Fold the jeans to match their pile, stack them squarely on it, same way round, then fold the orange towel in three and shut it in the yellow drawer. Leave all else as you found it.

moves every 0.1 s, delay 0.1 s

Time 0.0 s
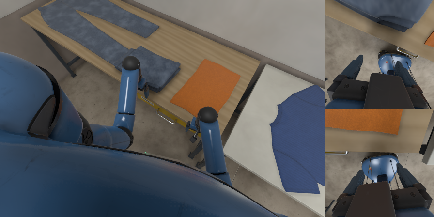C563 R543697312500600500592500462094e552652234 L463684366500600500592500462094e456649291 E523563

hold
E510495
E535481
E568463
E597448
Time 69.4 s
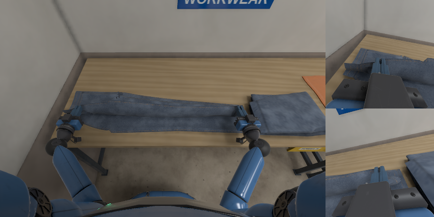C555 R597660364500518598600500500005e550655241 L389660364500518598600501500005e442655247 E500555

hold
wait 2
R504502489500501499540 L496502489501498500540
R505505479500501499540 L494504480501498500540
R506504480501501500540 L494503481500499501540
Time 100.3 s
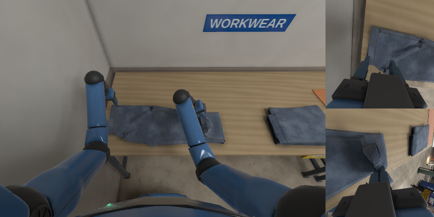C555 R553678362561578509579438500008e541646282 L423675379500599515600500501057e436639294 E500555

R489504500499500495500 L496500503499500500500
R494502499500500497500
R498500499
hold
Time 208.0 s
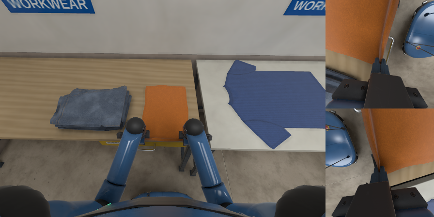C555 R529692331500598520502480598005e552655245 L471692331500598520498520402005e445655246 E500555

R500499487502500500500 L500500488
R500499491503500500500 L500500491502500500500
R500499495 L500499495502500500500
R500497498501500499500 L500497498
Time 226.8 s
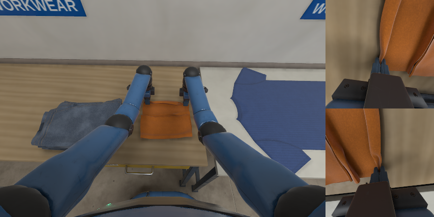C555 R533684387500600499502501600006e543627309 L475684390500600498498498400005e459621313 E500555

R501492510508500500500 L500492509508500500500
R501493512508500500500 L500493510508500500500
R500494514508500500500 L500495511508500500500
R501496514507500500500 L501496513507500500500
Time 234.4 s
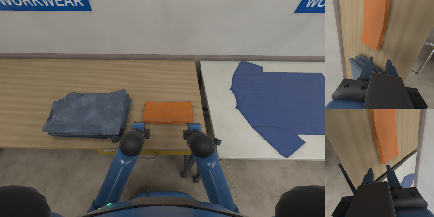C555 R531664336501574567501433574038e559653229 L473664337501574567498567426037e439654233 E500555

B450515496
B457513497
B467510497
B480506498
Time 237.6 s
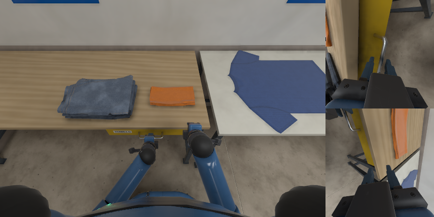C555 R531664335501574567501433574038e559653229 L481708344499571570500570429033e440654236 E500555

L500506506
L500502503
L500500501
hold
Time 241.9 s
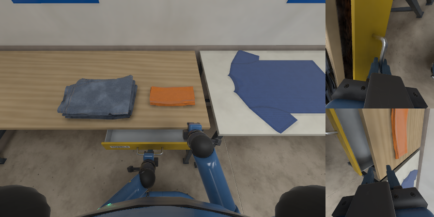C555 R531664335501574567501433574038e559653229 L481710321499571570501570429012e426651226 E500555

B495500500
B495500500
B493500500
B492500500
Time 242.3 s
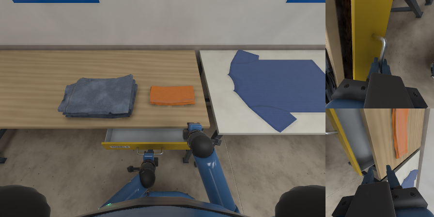C555 R531664335501574567501433574038e559653229 L481710322499571570501570429012e426651225 E500555

B491500500
B490500500
B489500500
B488500500
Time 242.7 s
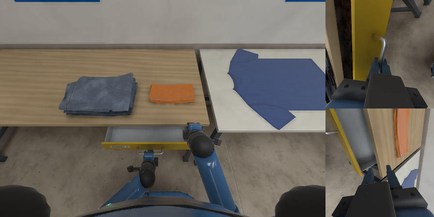C555 R531664335501574567501433574038e559653229 L481710321499571570501570429012e426651225 E500555

B487500501
B486500501
B486500500
B485500500
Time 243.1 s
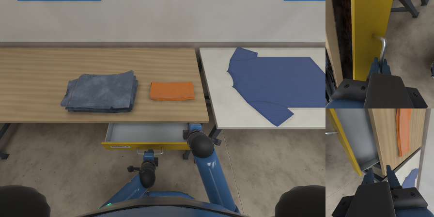C555 R531664335501574567502433574038e559653229 L481710321499571570501570429012e426651226 E500555

B485500500
B484500500
B484500500
B483500500
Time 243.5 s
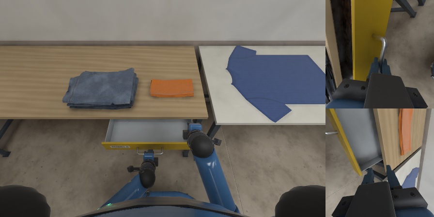C555 R531664335501574567502433574038e559653229 L481710321499571570501570429012e426651226 E500555

B483500500
B483500501
B484500501
B484500500
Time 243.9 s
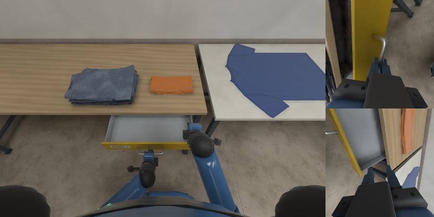C555 R531664335501574567502433574038e559653229 L481710322499571570501570429012e426651226 E500555

B484500500
B484500500
B484500500
B485500500
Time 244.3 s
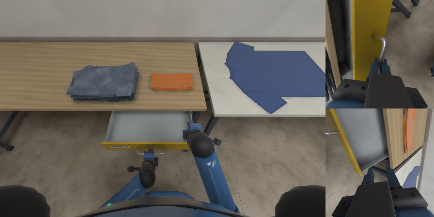C555 R531664335501574567502433574038e559653229 L481710321499571570501570429012e426651226 E500555

B485500500
B486500500
B487500500
B488500501
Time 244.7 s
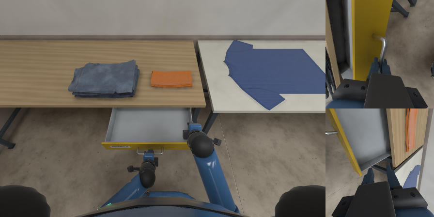C555 R531664335501574567502433574038e559653229 L481710322499571570501570429012e426651226 E500555

B489500501
B490500500
B491500500
B492500500
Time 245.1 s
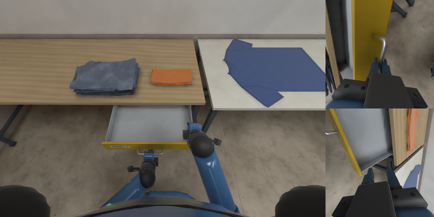C555 R531664335501574567502433574038e559653229 L481710322499571570501570429012e426651226 E500555

B493500500
B494500500
B495500500
B497500500
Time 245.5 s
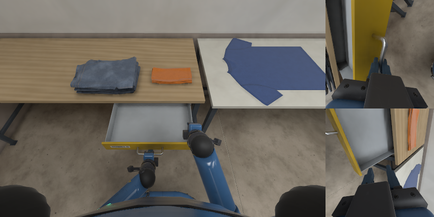C555 R531664335501574567502433574038e559653229 L481710322499571570501570429012e426651226 E500555

B498500500
hold
hold
hold
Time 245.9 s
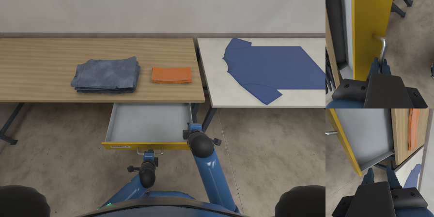C555 R531664335501574567502433574038e559653229 L481710321499571570501570429012e426651226 E500555

L500500500500500500500
hold
hold
hold
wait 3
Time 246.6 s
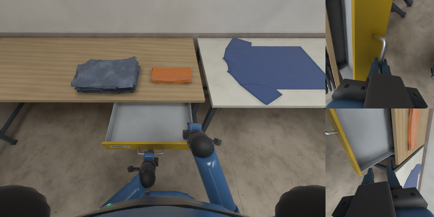C555 R531664335501574567501433574038e559653229 L481710322499571570501570429012e426651226 E500555

hold
L500500500500500500524
hold
hold
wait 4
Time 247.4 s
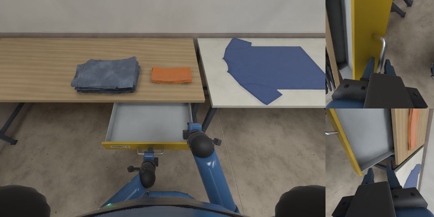C555 R531664335501574567501433574038e559653229 L481711322499571570501570429036e426651226 E500555

hold
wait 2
R500500500500500500513 L500493492
L500486484
R500500501 L500476484
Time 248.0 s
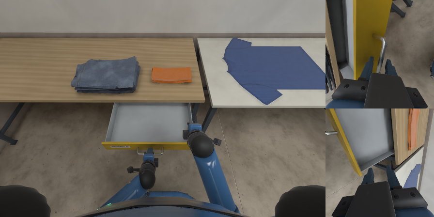C555 R531664335501574567502433574038e559653229 L481708319499571570501570429036e425651225 E500555

R501500502499499500500 L500466490499500500500
R501500505498499500500 L501459497497500500500
R502500509498499500500 L503456503497500500500
R502500512498499500500 L504460507497501500500
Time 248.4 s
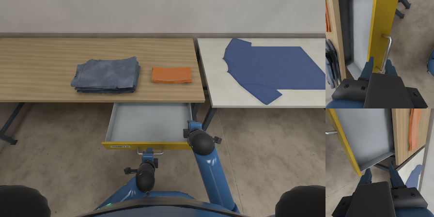C555 R531664337500576565501435576051e558654231 L482693316499573568501568427036e420649224 E500555

R502501513497499500500 L504467510496501500500
R502501514495499500500 L503473517494500500500
R504501515494500500500 L504477524493500500500
R505503517494500500500 L505481533493500501500
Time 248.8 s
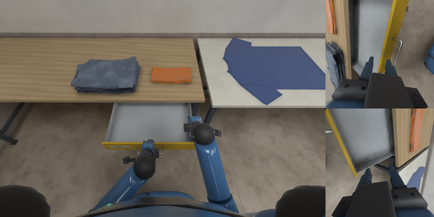C555 R532664343499579561500439579051e555655238 L483679322500578563500563422036e428652227 E500555

R506504519494500500500 L506482540493499501500
R506504520493500500500 L506485545493499500500
R506503521493500500500 L506488546493500500500
R505503522494500500500 L505491545492500500500
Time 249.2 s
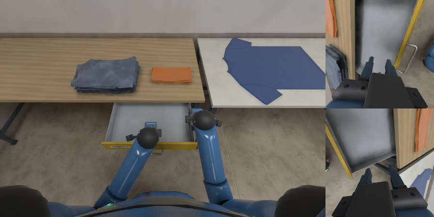C555 R535666351499585553500447585051e551655250 L485672340500584554500554416036e444655244 E500555

R505504524494500500500 L504494544492500500500
R505505526493500500500 L504497542492500500500
R505505527491500499500 L504500540492500500500
R504504529491500500500 L503501539492500500500
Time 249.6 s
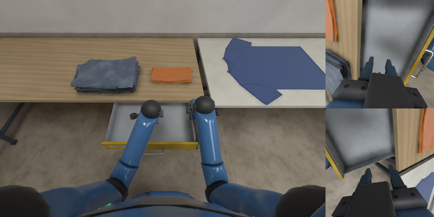C555 R537668362500590543500457590051e549653265 L487670359500590543500543410036e455652266 E500555

R504504531491500500500 L503501539491500500500
R505505534491500500500 L503501540491500500500
R505505536492500500500 L503502540492500500500
R504505538492500500500 L503503540492500500500
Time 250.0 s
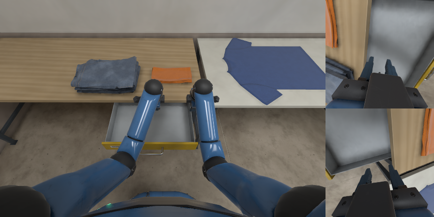C555 R539671377500595530499470595051e548646283 L489671376500595530500530405036e461643286 E500555

R504505538492500500500 L503504539492500500500
R504504532493500500500 L502504532493500500500
R503503523495500500500 L501503522495500500500
R501500511 L501501511
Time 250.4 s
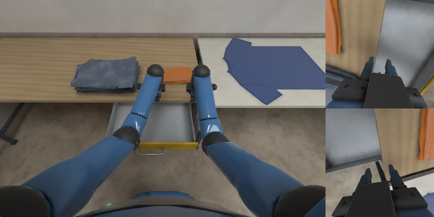C555 R541673392500598518499482598051e547634302 L489673391499598518500518402036e465629304 E500555

hold
hold
hold
hold
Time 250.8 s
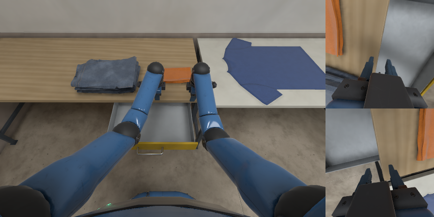C555 R541673394500598518499482598051e547632306 L490673394500598517500517402036e465625308 E500555

R500501501
hold
L500500500
hold
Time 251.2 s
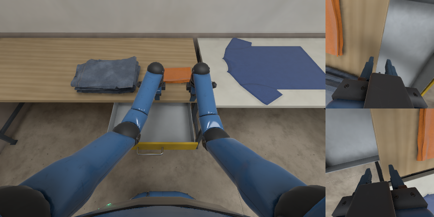C555 R541673394500598518499482598051e547632305 L490673393500598517500517402036e465625308 E500555

hold
hold
hold
B502500500
B507500500
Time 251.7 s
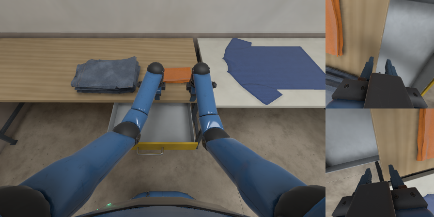C555 R541673394500598518499482598051e547632305 L490673394500598517500517402036e465625308 E500555

B512500500
B516500500
B521500500
B525500500
